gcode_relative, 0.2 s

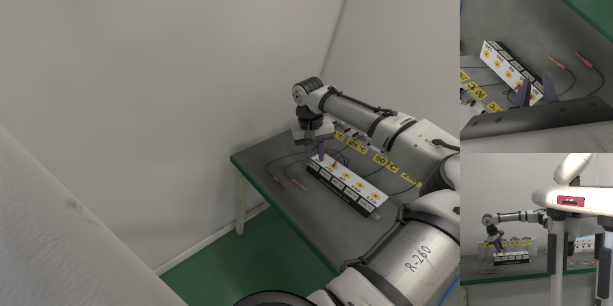R 766 66 135, -1 -37 -93, -46 82 -33, 24. Base. Camera 238 46 578, 60 41 -69, 56 -83 0

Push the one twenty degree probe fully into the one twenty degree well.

G91 G1 X-4.2 Y7.7 Z-9.7 A-2.5 B5.7 C5.1 S24.2
